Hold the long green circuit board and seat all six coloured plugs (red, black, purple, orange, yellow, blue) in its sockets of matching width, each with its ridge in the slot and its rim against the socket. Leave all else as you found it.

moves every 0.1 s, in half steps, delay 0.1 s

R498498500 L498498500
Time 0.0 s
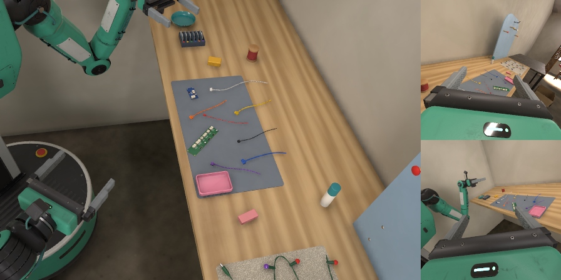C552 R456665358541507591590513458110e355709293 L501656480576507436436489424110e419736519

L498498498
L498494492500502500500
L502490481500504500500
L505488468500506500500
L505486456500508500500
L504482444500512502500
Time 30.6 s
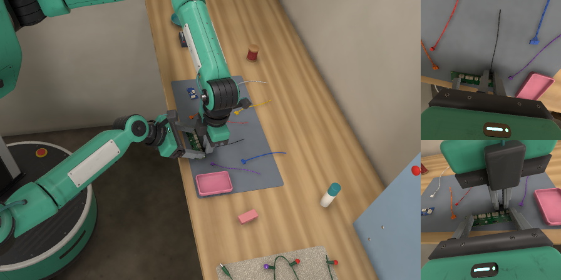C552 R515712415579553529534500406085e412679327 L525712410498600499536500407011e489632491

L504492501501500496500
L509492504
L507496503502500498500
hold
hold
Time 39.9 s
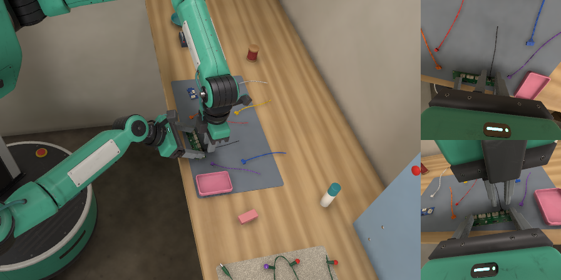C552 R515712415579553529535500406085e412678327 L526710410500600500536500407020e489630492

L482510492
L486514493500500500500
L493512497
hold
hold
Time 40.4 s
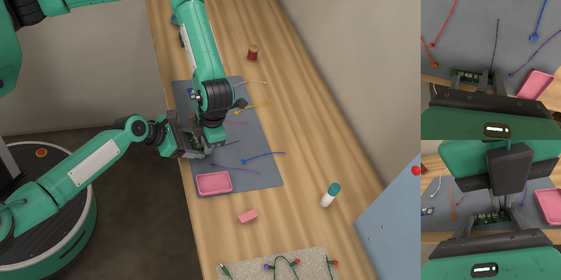C552 R515712415579553529535500406085e412678327 L523712409500600500536500407014e489631491

L498506500500500500495
hold
L498506498500500500497
hold
hold
L500504498500500500497
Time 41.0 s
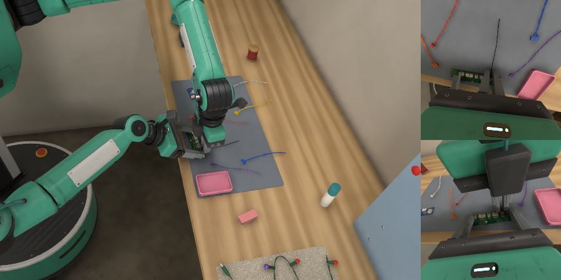C552 R515712415579553529535500406085e412678327 L523712409500600500536500407007e489631491

hold
hold
L506502499
L511494502500500500500
L506472501
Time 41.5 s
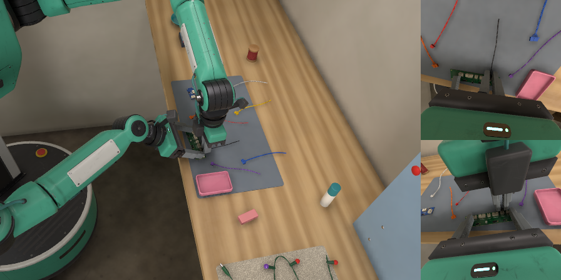C552 R515712415579553529535500406085e412679327 L524712409500600500536500407007e489631491

L498452498500502500500
L498474500
L502508502
L502526502
L500522500500498500500
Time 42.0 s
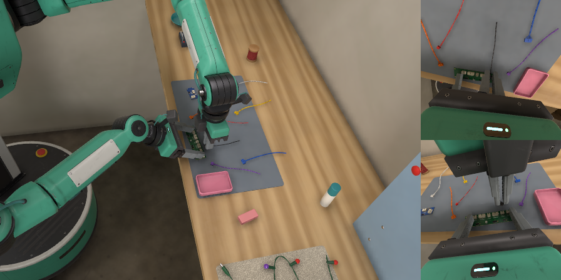C552 R515712415579553529535500406085e412678327 L525709409500600500535500406007e489630491

L500512500
L500506500
hold
hold
L498500500
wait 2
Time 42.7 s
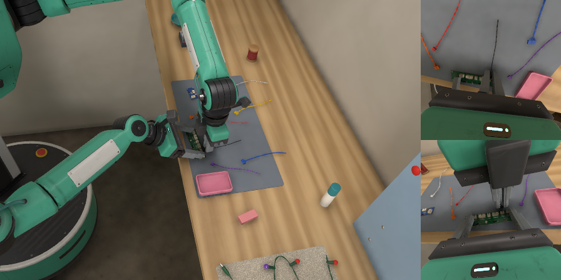C552 R515712415579553529535500406085e412678327 L525711410500600500536500407007e489631491

L500500498
hold
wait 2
L498502500
L498506500
L500506500
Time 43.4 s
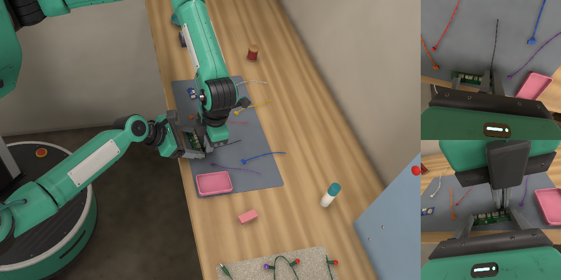C552 R515712415579553529535500406085e412678327 L525712410500600500535500407007e489632491

L500504500
L502504500
L504504501
L505504503
L507504503e501498494
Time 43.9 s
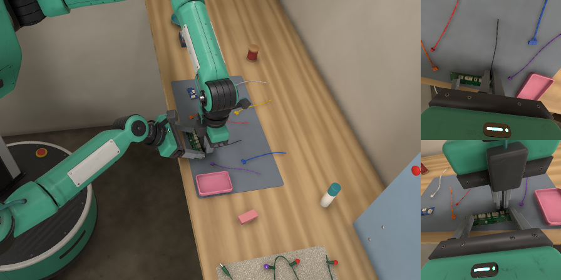C552 R515712415579553529535500406085e412678327 L525713410499600500535500406007e490632491

L507506503
L507506503
L507508503
L507508503
L505508503
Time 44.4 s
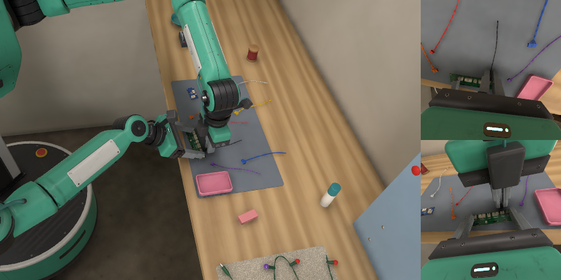C552 R515712415579553529535500406085e412678327 L526713410499600500535500406007e490632491

hold
L502508502
hold
L500502500
L500500500
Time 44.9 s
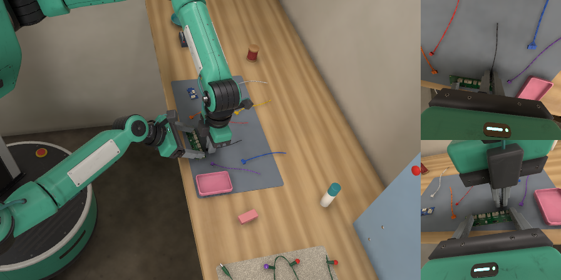C552 R515712415579553529535500406085e412678327 L527713410499600500535500406007e490632491

L500498500
L500496500
hold
hold
hold
L502480502
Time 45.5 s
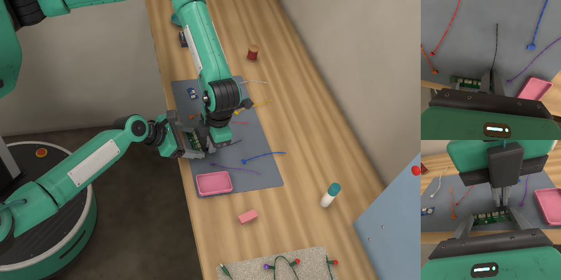C552 R515712415579553529535500406085e412678327 L527713410500600500535500407007e490632491

L507462503
L520450508
L534446513
L544442515
L549442516
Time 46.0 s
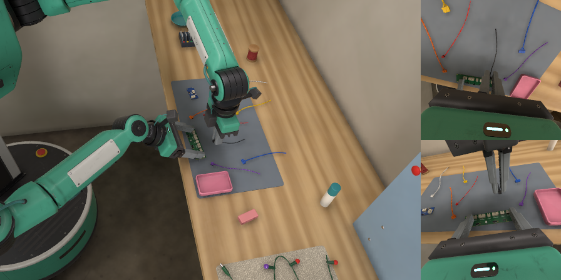C552 R515712415579553529535500406085e412678327 L533702413499600500536500407007e489628492

L551442517
L551440517500500498500
L549440518
L547444518
L542452513e500486473
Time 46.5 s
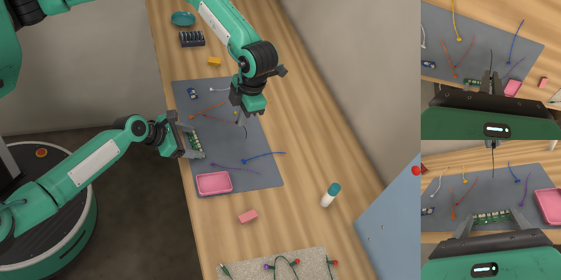C552 R515712415579553529535500406085e412678327 L547685418500600500536500407007e488624490

L533462509
L518478506
L505492503
hold
L500498500
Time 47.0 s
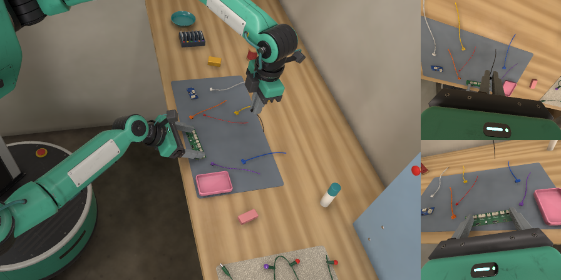C552 R515712415579553529535500406085e412678327 L553679420500600500536500407007e488622487

hold
hold
hold
hold
hold
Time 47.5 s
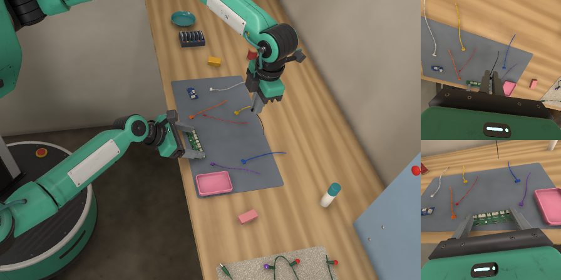C552 R515712415579553529535500406085e412678327 L553679420500600500536500407007e488622487

hold
hold
hold
hold
hold
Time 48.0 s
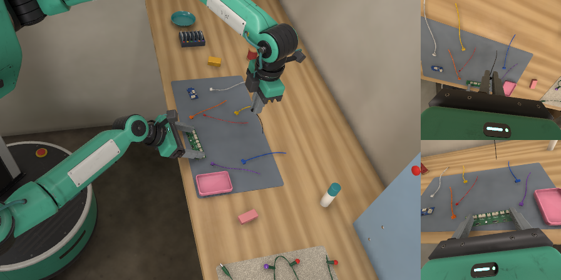C552 R515712415579553529535500406085e412678327 L553679420500600500536500407007e488622487

hold
hold
hold
hold
hold
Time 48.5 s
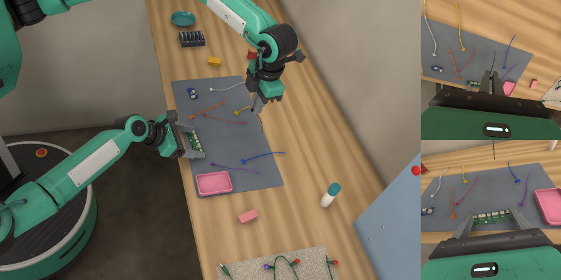C552 R515712415579553529535500406085e412678327 L553679420500600500536500407007e488622487

hold
hold
L493524497
L485552495
L467566489
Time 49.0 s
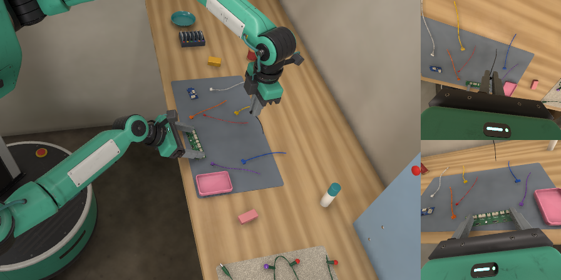C552 R515712415579553529535500406085e412678327 L552682420500600500536500407007e488623487

L451566484
L442564480
L438560479
L436560477
L438558479e503512497
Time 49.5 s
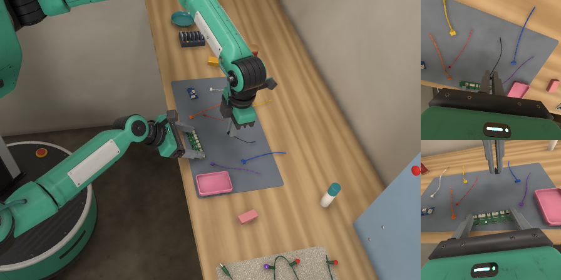C552 R515712415579553529535500406085e412678327 L537702414500600500536500407007e489629492

L445550482e503508493
L453542484
L467526489
L480512492
L489504496500500502500
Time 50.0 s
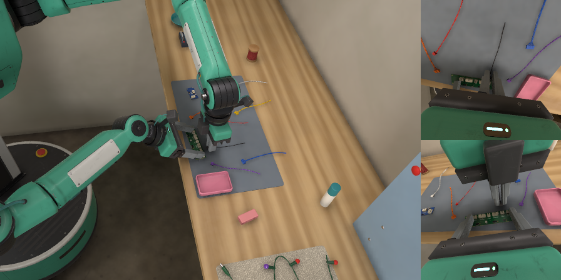C552 R515712415579553529535500406085e412679327 L526712410501600500535500406007e489631491

L493502497
hold
L498500498
hold
hold
L498498500
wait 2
L498500498
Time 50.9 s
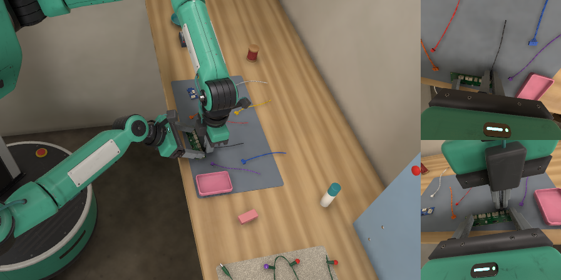C552 R515712415579553529535500406085e412679327 L525713410500600500536500407007e489631491

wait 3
L498500500494500511500
L498502498491500523500
L498502498494500518500
L495502497
L495498497
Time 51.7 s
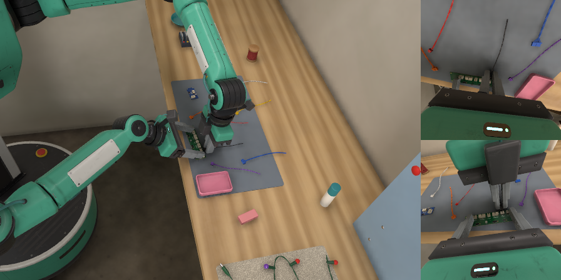C552 R515712415579553529535500406085e412679327 L525713410488599496535500406007e490634492

L496498499500500500504
hold
hold
hold
hold
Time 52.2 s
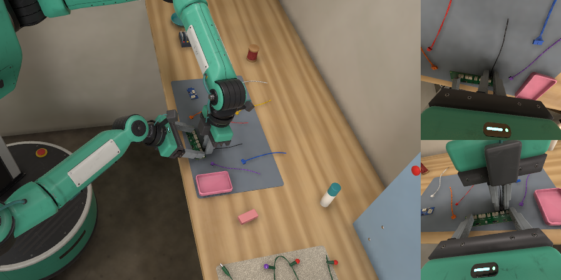C552 R515712415579553529535500406085e412679327 L524713410488599495535500406011e490634492

hold
L500498500502500498500
L498492498504500491500
L498486498505500487507
L504488501505500485500
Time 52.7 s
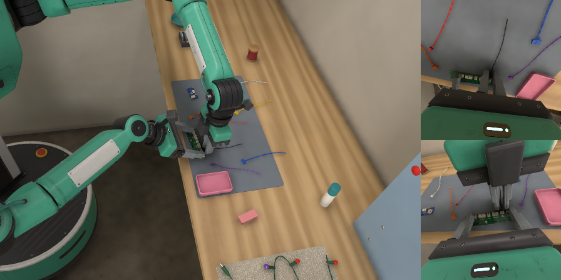C552 R515712415579553529535500406085e412679327 L524712409493600497535500406011e490633491

L511492504505500487500
hold
hold
hold
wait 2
L498502500500506500496
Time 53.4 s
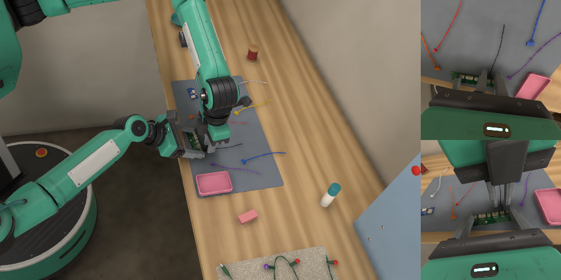C552 R515712415579553529535500406085e412679327 L526711410500600500535500407018e489631491

L498504498500512500500
L498508498500512500500
L498508498500508500500
L498504498500504500500
hold
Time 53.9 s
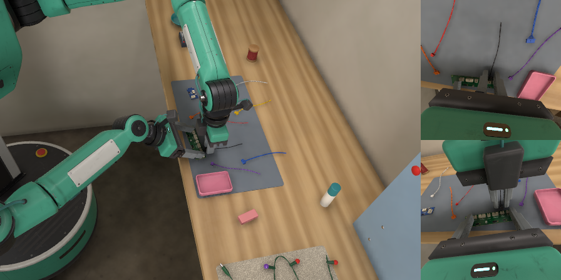C552 R515712415579553529535500406085e412679327 L526713410500600500528500404014e489632491

hold
L500500500500500500496
hold
L498498498500500500497
L498498498
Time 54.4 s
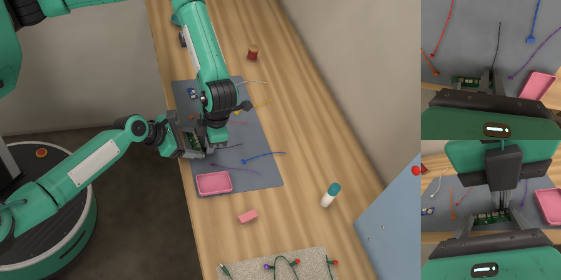C552 R515712415579553529535500406085e412679327 L526713410500600500528500404007e489632491

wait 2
L498496500
L498494500
L496494499500494500500
L492496500500488500500
hold
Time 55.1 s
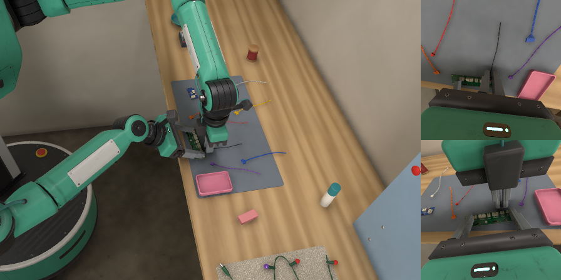C552 R515712415579553529535500406085e412679327 L525712410500600500531500405007e489631491

L496500501500496500500
hold
hold
hold
L498500498
L496502499
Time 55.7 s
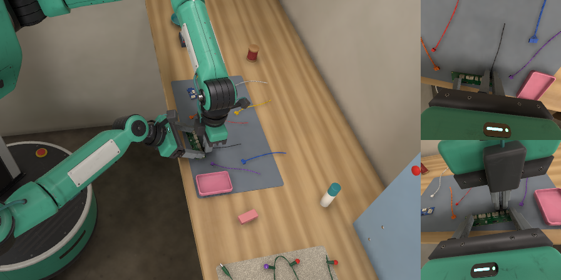C552 R515712415579553529535500406085e412679327 L524712410500600500533500406007e489631492

L496504499
hold
hold
L496502499500500500505
hold
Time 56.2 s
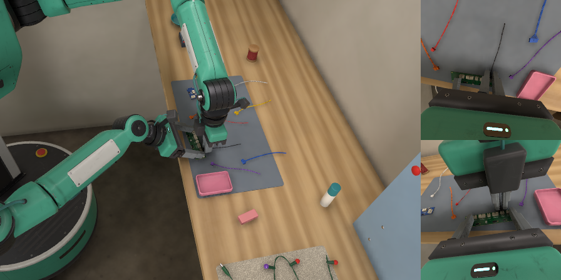C552 R515712415579553529535500406085e412679327 L524712410500600500533500406010e489631492

hold
hold
L500498500500500500503
L500492500
L500486500
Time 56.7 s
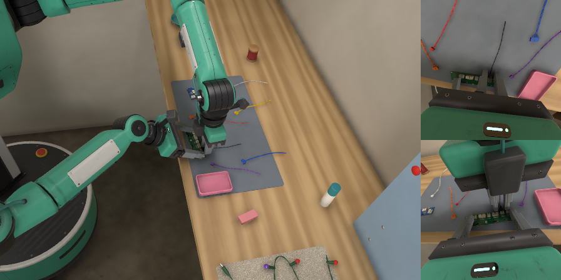C552 R515712415579553529535500406085e412679327 L524713410500600500533500406015e489631492

L500484500500498500500
L502486500500494500500
L502490500
hold
hold
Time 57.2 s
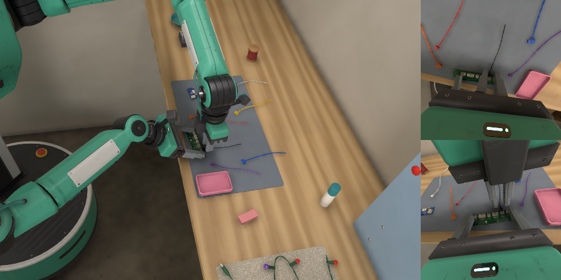C552 R515712415579553529535500406085e412679327 L524710410500600500536500407015e489630492

hold
hold
L498506498500500500497
L498512498
L498514500
L498512500
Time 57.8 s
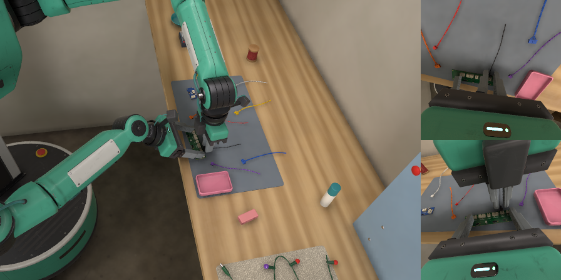C552 R515712415579553529535500406085e412679327 L524712410500600500536500407012e489631492

hold
hold
L500498498500500500497
hold
L498500500502500500497
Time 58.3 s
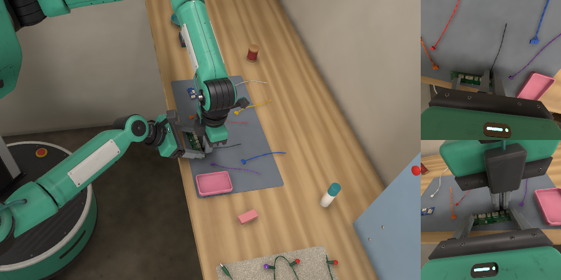C552 R515712415579553529535500406085e412679327 L524713410500600500536500407008e489632492

hold
hold
hold
L498492498
L498486498
L493488497e499492496
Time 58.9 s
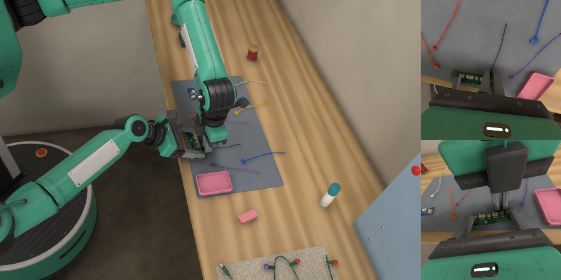C552 R515712415579553529535500406085e412679327 L524711410500600500536500407007e489631492

L489494494e499492496
L486498493e501498494
L489498496e501502496
L496498501e500500498
L505498503
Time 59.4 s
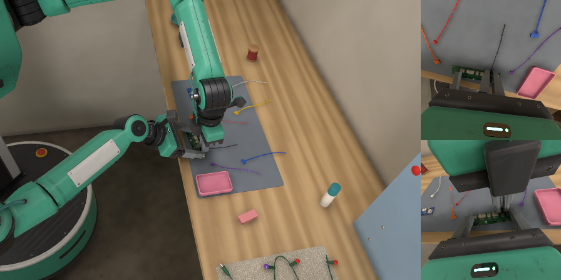C552 R515712415579553529535500406085e412679327 L522711409500600500536500407007e489629491

L511500502
L511502502
L507504503
L500506502
L498506500
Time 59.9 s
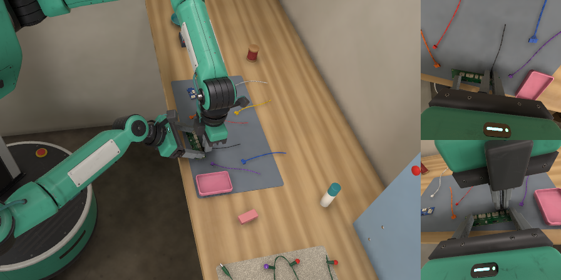C552 R515712415579553529535500406085e412679327 L524712410500600500536500407007e489630491

hold
hold
L498500498
hold
hold
hold
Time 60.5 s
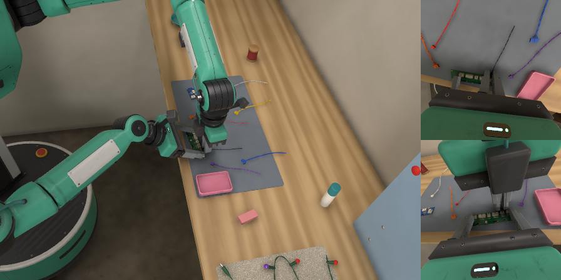C552 R515712415579553529535500406085e412679327 L524712410500600500536500407007e489630491

hold
L498500498
L496500499
hold
L496502499
L498502498500500500506
hold
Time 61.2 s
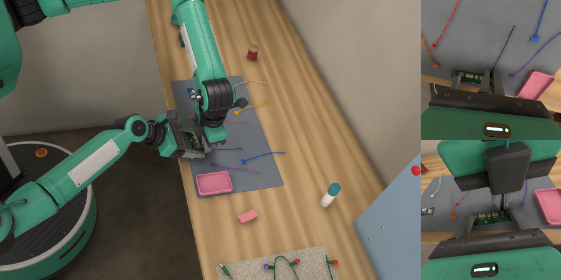C552 R515712415579553529535500406085e412679327 L524712409500600500536500407007e489630491

hold
L498498500
hold
hold
hold
L500494500
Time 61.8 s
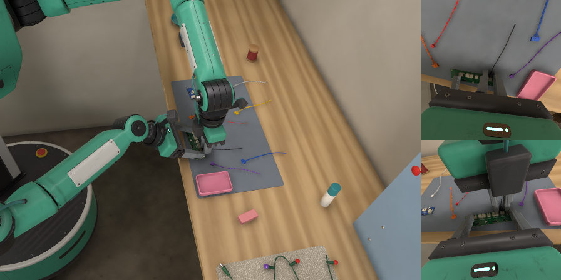C552 R515712415579553529535500406085e412679327 L523712409500600500536500407013e489631491

L500488500
L502484500
L502484502
L502488502
hold
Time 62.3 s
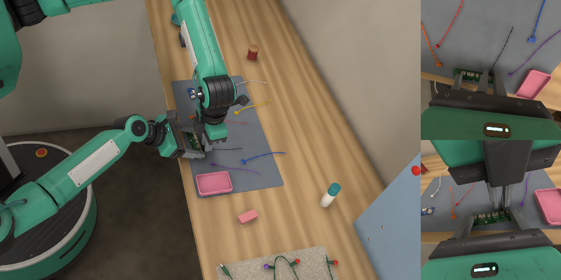C552 R515712415579553529535500406085e412679327 L524709410500600500536500407013e489629492

hold
hold
hold
L498498498500500500487
hold
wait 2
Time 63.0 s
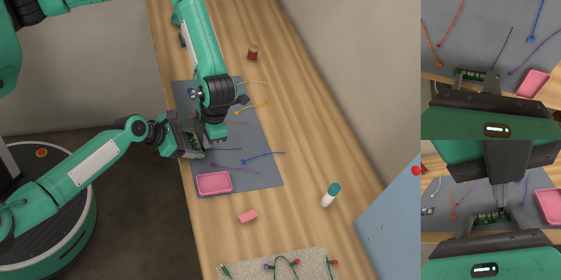C552 R515712415579553529535500406085e412679327 L524709410500600500536500407000e489629492

L502502500
L504504501
L507506503
L504506501
L500504500
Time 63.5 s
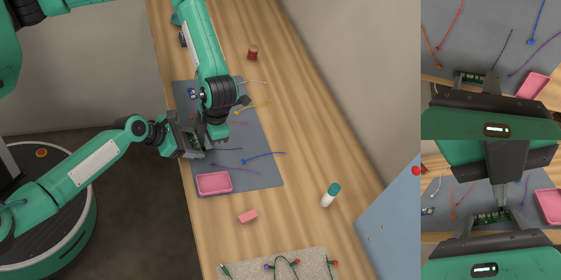C552 R515712415579553529535500406085e412679327 L525710410500600500536500407000e489630491

L500504500
L500506500
L500506500
L500506500
L500506500
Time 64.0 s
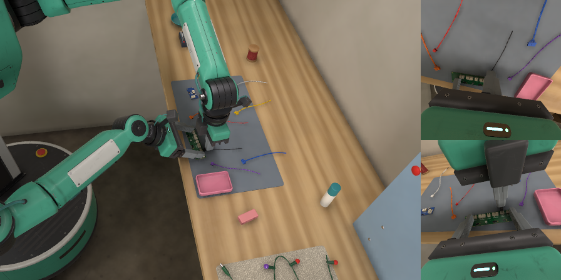C552 R515712415579553529535500406085e412679327 L526712410500600500536500407000e489631491

L500506500
L498506500
hold
L498500498
L496500499
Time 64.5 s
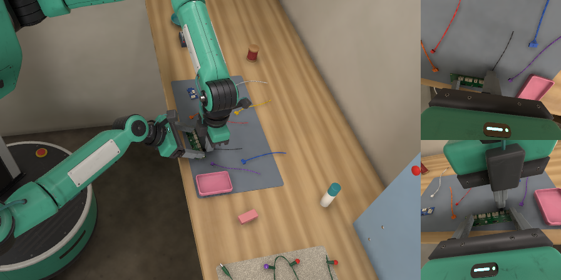C552 R515712415579553529535500406085e412679327 L526713410500600500536500407000e489631491

L496500499
L496500499
L495500497
hold
L496500499
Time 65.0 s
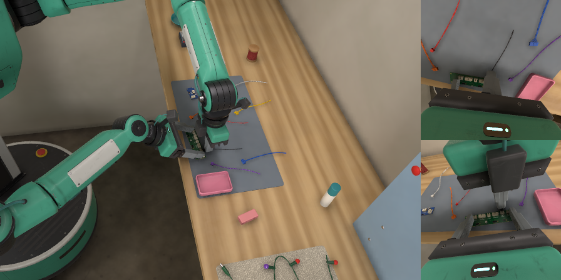C552 R515712415579553529535500406085e412679327 L525713410500600500536500407000e489631491

hold
hold
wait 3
L496498501
L494496499
L493496497
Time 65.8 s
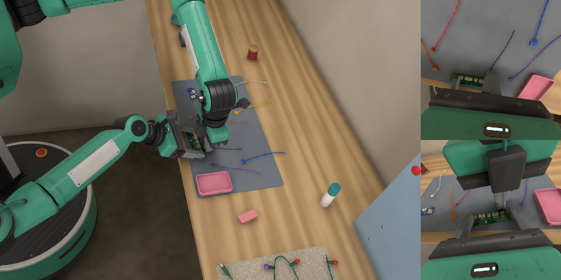C552 R515712415579553529535500406085e412679327 L525713410500600500536500407000e489631491

L491498498
L489498496
L489500494
L487504495
L487504495
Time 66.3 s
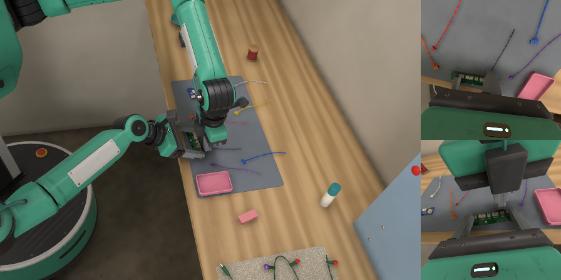C552 R515712415579553529535500406085e412679327 L524712410501600500536500407000e489631491

L485506495
R500516498 L487506495
L487506495
hold
hold
